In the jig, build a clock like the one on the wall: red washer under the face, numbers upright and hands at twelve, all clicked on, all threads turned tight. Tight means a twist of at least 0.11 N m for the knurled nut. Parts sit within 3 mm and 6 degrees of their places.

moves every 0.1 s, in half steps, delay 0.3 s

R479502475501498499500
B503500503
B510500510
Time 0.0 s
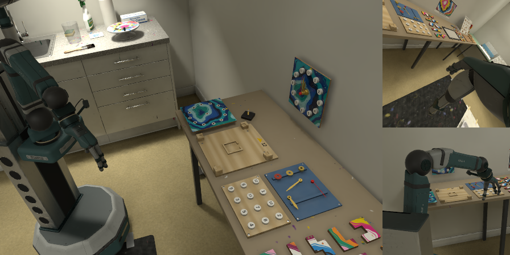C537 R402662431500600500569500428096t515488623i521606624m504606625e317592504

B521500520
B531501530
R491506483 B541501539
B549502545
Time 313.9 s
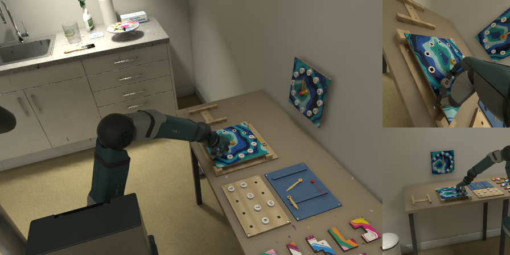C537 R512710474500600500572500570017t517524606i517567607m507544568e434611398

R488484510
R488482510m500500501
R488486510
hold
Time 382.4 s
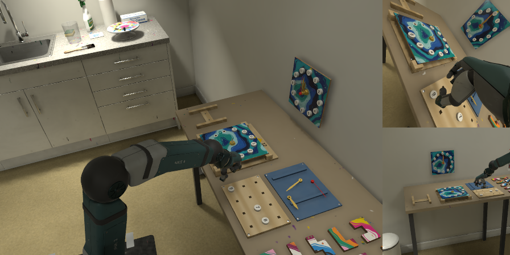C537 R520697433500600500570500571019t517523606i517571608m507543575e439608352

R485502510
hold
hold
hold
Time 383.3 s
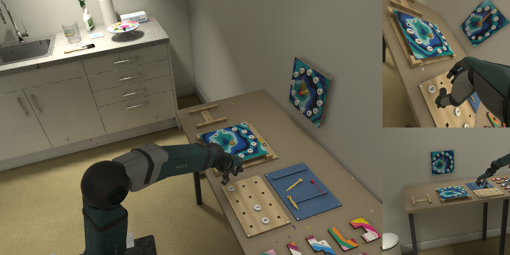C537 R520698430500600500570500571019t517523606i517571608m507543575e439608349

R485560510t500501499i500497499m500500497
R486544512t500501500i500500499m499500500
R486524512t500501500i500501500
hold
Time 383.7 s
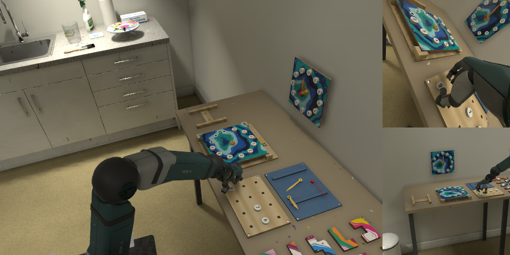C537 R520711431500600500570501571018t517523606i517570608m507543574e444610353

R486500509
hold
hold
hold
hold
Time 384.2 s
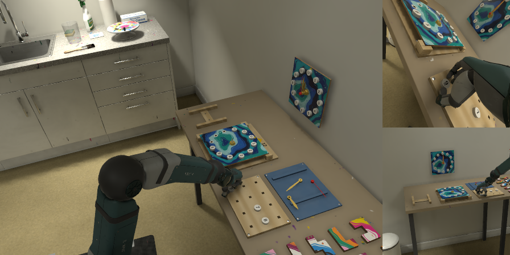C537 R520715431500600500570500571017t517524606i517570608m506543574e446611356

hold
hold
Rt501505500i501495500
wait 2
Ri500495500
Rt500497500i500495500
Ri500495500
Rt500500499i500499499m501500499
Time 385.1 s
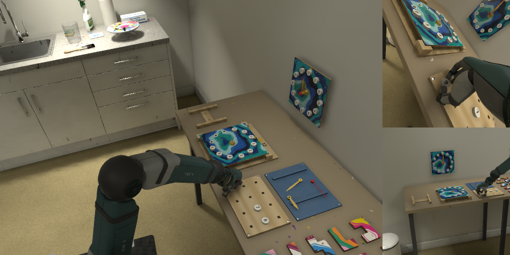C537 R520715431500600500570500571011t517528607i518566608m506543574e446611355

Rm501500497
Rt500504499i500499499
Rm500500497
Rt500502500m500500497
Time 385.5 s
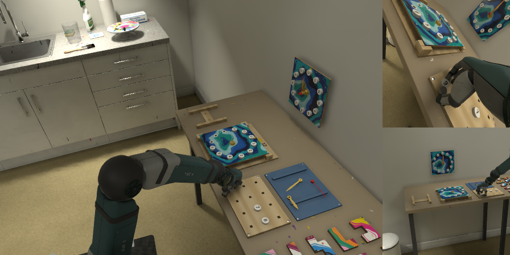C537 R520715431500600500570500571012t517526606i518562608m506543574e446611356

Ri501497499
Rm500501498
R486496512
R485488510
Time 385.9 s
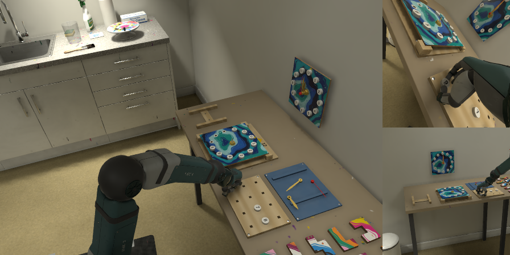C537 R520715431500600500570500571010t517529606i518563608m507543570e446611356

R485474510
R488458510
R492444514
R498432523
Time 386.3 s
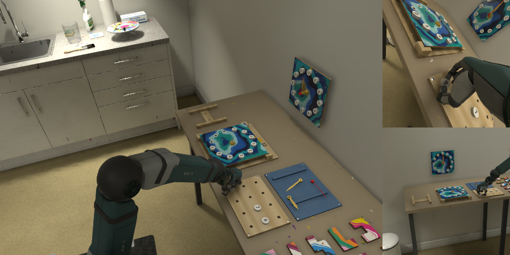C537 R520713431500600500570500571010t518529607i518563608m507544568e445610355

R513440539499500499500
R532464560
R546486573
R551496577
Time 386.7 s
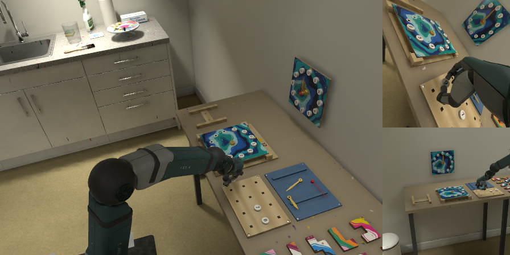C537 R522701433500600500570500571010t518529607i518563608m507544568e442609352

R543498568
R529500554
R513500536
R498500520
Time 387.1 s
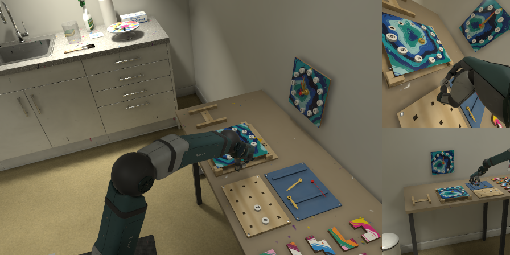C537 R534697446499600499570501572010t518529607i518563608m507544568e451613361

hold
hold
hold
B502500500
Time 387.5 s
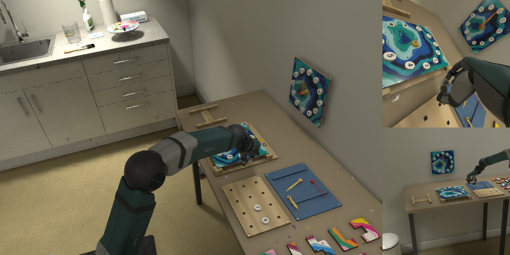C537 R539697451500600499570501572010t518529607i518563608m507544568e456617366

B511500500
B524500500
B538500500
B548500500
B556500500
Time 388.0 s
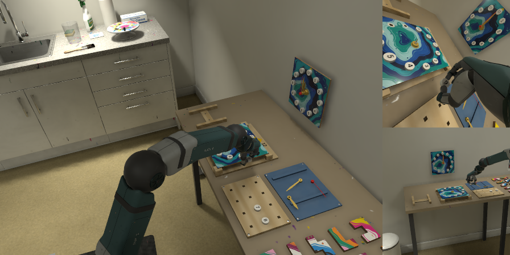C537 R539697452500600500570500572010t518529607i518563608m507544568e456617368

B561500500
B564500500
B564500500
B560500500
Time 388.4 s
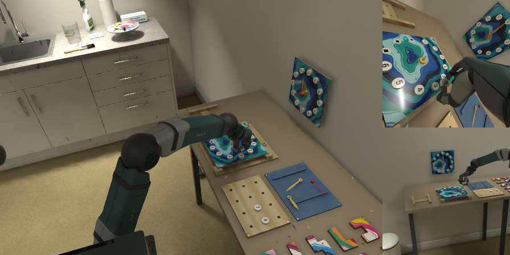C537 R533697471500600500570500572010t518529607i518563608m507544568e450617386

R486500509 B554500500
B546500500
B535500500
B523500500
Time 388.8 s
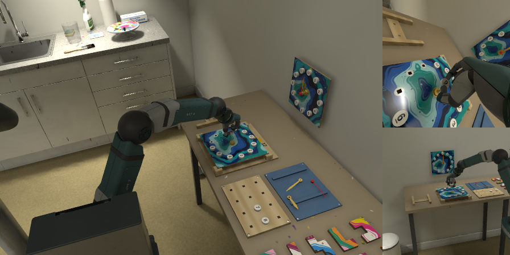C537 R526697497500600500570500572010t518529607i518563608m507544568e443617412

B510500500
hold
hold
hold
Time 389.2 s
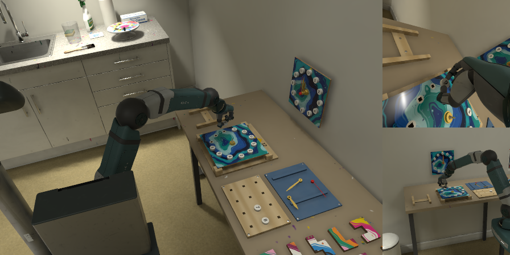C537 R521697512500600500570500572010t518529607i518563608m507544568e438617428

Rt500501499i500498500
hold
hold
hold
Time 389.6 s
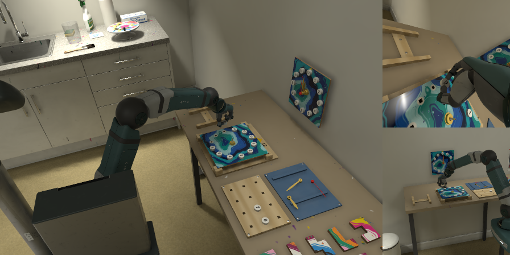C537 R521697513500600500570500572010t518529607i518563608m507544568e438617428

R485524510
R485546513
R485552513
R486542512
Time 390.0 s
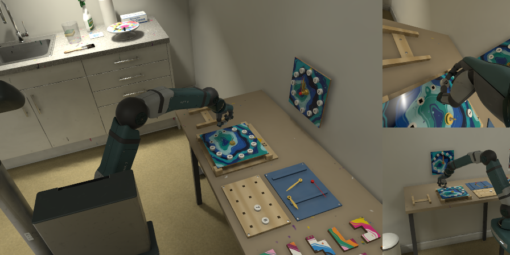C537 R521697513500600500570500572010t518529606i518563609m507544568e438617428

R486522509
R486510509
hold
hold
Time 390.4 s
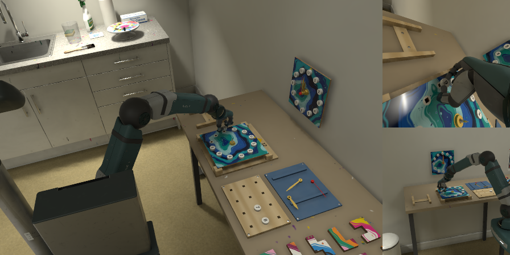C537 R521706513500600500570500572010t518529606i518563609m507544568e440619430

hold
hold
hold
R485500510
hold
R486500509
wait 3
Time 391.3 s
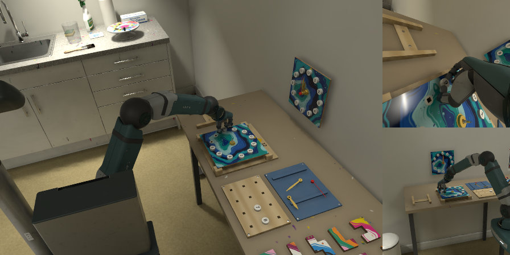C537 R521707513500600500570500572010t518529606i518563609m507544568e440619431

hold
hold
R486504509
R485508510
R485510510499500499500
R486510509
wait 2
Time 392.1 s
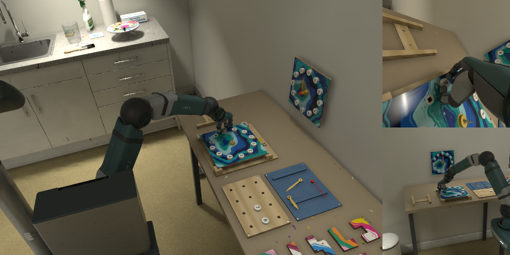C537 R520708513500600500570500572010t518529606i518563609m507544568e441619431

hold
Rt500505498i501492496
Rt501512495i502486492m500500499
Rt502519490i504480487m500500498
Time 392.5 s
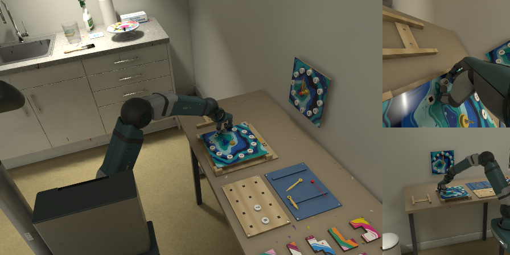C537 R520709513500600500570500572010t518529606i518563608m507544568e441620431

Rt502520490m500500497
R488506510t502521489i504479487m500500497
R488510510m500500497
R486514509i504479487
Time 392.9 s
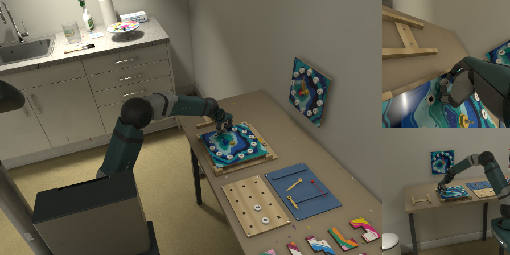C537 R520709513500600500570500572009t518529606i518563608m507544567e441620431

R486518509
R486522509
R486524509m500501499
hold
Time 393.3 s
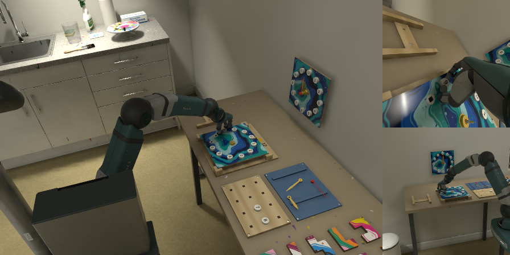C537 R521709513500600500570500572009t518529606i519563608m507544564e441620431

hold
R488512510t501511496i502488495
R488502510t500500501i500499500m500499501
R488500508t500498500i500502500
R488494508t500495500i500504500
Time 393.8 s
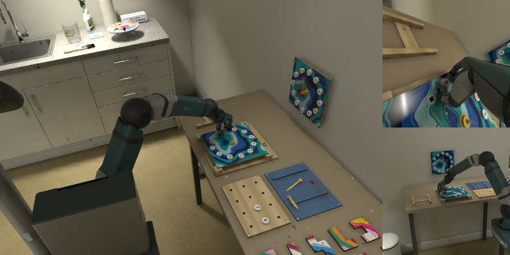C537 R520710513501600501569499572010t517529606i518563608m507545563e441620431

R489474509t499492500i499508499m500500503
R488454510t499495500i499507499m500500506
R483450512t500498500i499504500m500499507
R479456516499500499500i500501500m500500506
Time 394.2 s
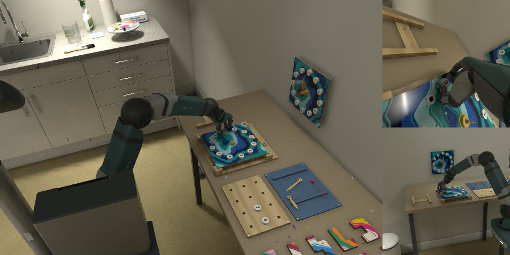C537 R520709513500600500569501572012t517527607i518565608m507544564e441620431

R474470528499496499500m500500505
R465486541499494499500
R450496560499490499500
R439500574500488497500
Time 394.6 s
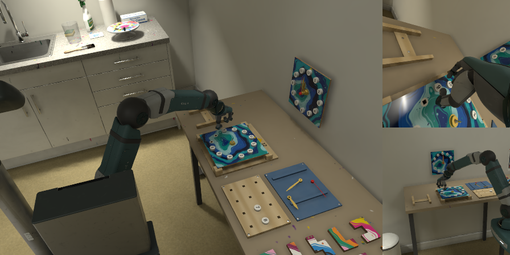C537 R520699514500600500569500572020t517523607i517571608m507543571e438618429

R432500584500486497500
R429500585499486499500
R436500572499488499500
R448500553500492497500
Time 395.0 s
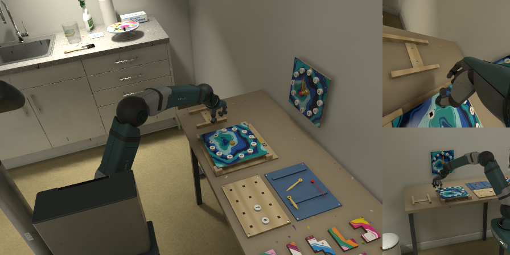C537 R513697524500600500563500577020t517523607i517571608m507544574e437619433

R463500534
hold
hold
hold
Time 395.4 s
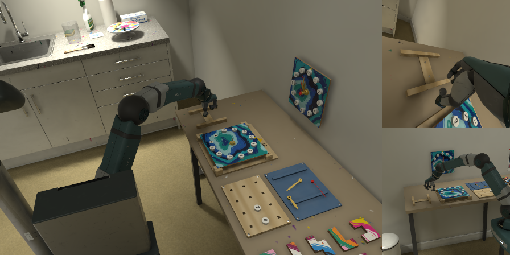C537 R504697537500600500555500583020t517523607i517571608m507544574e437622439

B498500500
R481502509499502499500 B493500500
B486500500
B478500500
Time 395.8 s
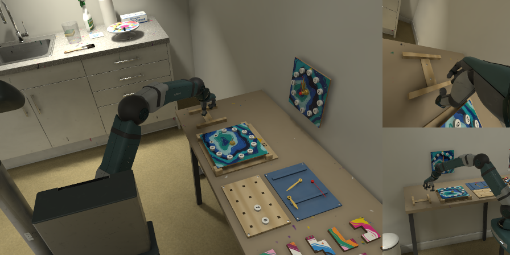C537 R504697538500600500555500583020t517523607i517571608m507544574e436622439

B471500500
B464500499
B457500499
B451500500
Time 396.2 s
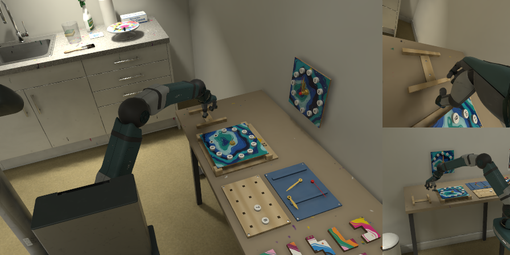C537 R505697533500600500555500583020t517523607i517571608m507544574e438622434

B446500500
B441500499
B437500499
B433500500
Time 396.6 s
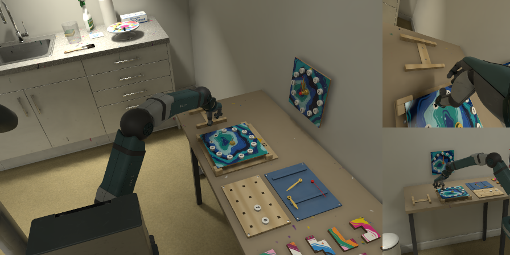C537 R510697515500600500555500583020t517523607i517571608m507544574e443622417

B430500500
B429500499
B428500499
B428500500
